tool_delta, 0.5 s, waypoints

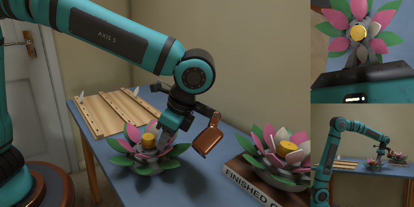R 32 319 427, -25 96 14, 46 -1 89, 31. Camera 406, 1 42 91, 100 -2 0

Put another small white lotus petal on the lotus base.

R512500507500467500498
